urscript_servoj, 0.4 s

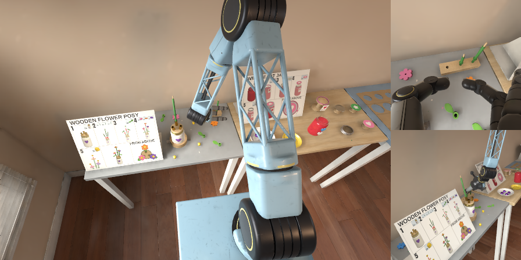R joints 2 50 16 125 42 -44 65, 729 46 127, 64 -22 -73, -27 -96 6, 24, tips 0 -25 158, 30 125 157, 0 23 160, -30 125 157. Torso joints 659. Base. Camera 12 194 980, 57 -8 -82, -13 -99 0
servoj([0.0317, 0.8649, 0.2779, 2.1741, 0.7277, -0.7704, 1.1321])
rq_move(214)
set_thumb([0.000, -0.025, 0.158])
set_index([0.030, 0.125, 0.157])
set_middle([0.000, 0.023, 0.160])
set_ring([-0.030, 0.125, 0.157])
set_torso([0.659])
set_base([0.000, 0.000, 0.0000])

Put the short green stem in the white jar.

servoj([0.0330, 0.9922, 0.2471, 2.0391, 0.7479, -0.8436, 1.1741])
set_middle([0.000, 0.023, 0.159])
set_base([0.000, 0.000, -0.0001])
